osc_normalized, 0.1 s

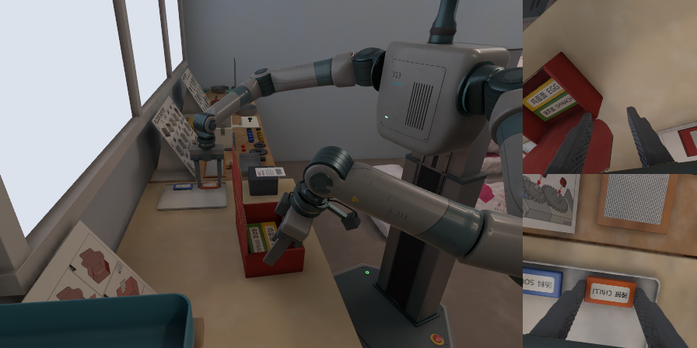R 614 -462 18, 0 0 -100, -94 34 0, 69. L 644 167 174, 16 -41 -90, 68 70 -20, 50. Base. Camera 915 667 644, -38 -81 -45, -91 42 1

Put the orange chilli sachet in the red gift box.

[-0.001, 0.001, 0.097, -0.005, -0.008, 0.000, 0.07, 0.000, 0.000, 0.000, 0.000, 0.000, 0.000, 0.21, 0.000, 0.000, 0.000]
